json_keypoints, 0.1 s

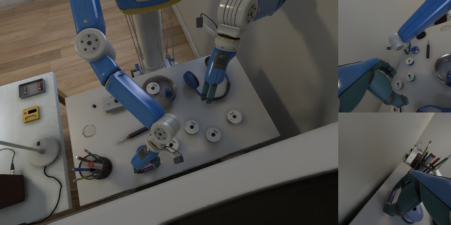R 765 -222 16, 28 2 -96, 6 -100 0, 29, tips 16 15 124, 15 74 125, 7 44 65. L 598 48 191, 0 0 -100, -84 54 0, 69, tips 15 -5 125, 21 -89 125, 4 -89 125. Base. Camera 827 -146 708, -34 9 -94, 31 95 -2
{"right": {"points": [731.5, -224.0, 131.7, 763.1, -197.0, 16.4, 766.2, -246.4, 16.3], "thumb": [15.5, 14.6, 124.3], "index": [15.0, 74.2, 125.2], "middle": [6.6, 44.0, 65.1]}, "left": {"points": [598.1, 48.3, 311.0, 560.4, 72.0, 191.0, 635.8, 24.0, 191.1], "thumb": [15.2, -4.7, 124.5], "index": [21.3, -88.8, 125.4], "middle": [4.0, -89.4, 125.5]}, "base": [0.0, 0.0, 0.000]}

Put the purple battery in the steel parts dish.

{"right": {"points": [731.1, -224.2, 130.7, 763.1, -204.8, 15.4, 765.2, -239.3, 15.4], "thumb": [16.2, 28.2, 122.5], "index": [16.4, 60.8, 122.9], "middle": [6.6, 45.0, 62.7]}, "left": {"points": [598.2, 47.9, 311.0, 560.5, 71.8, 191.0, 635.8, 23.7, 191.0], "thumb": [15.2, -4.5, 124.5], "index": [21.3, -89.0, 125.4], "middle": [4.1, -89.8, 125.5]}, "base": [0.0, 0.1, 0.000]}
